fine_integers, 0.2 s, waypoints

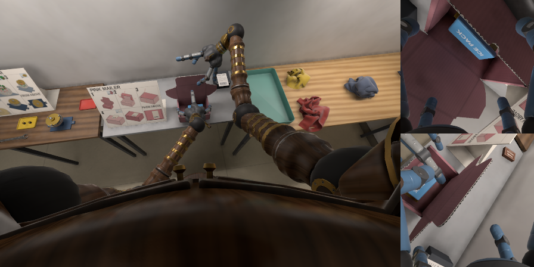R 769 -27 312, -9 66 -74, 99 12 -1, 139, tips 0 -80 179, 146 0 158, 0 79 179, -143 0 161. L 632 4 135, 74 4 -67, -67 -4 -74, 190, tips 0 105 179, 105 0 179, 0 -105 179, -104 0 179. Base. Camera 94 -4 1043, 36 -2 -93, -6 -100 0
76867,-2663,31243,-16702,-18771,-6286,13917,0,-7967,17899,14578,36,15778,2,7910,17881,-14271,-31,16053,63207,444,13458,-17722,16657,-7413,19031,0,10526,17869,10453,25,17865,-25,-10465,17874,-10407,13,17871,0,0,0

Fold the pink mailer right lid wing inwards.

77139,-2380,31238,-16705,-18893,-6433,13945,0,-7947,17899,14589,36,15807,2,7947,17880,-14695,-30,15638,63148,432,13490,-17712,16662,-7410,19016,0,10503,17813,10496,26,17853,-26,-10508,17861,-10449,13,17858,-6,0,2
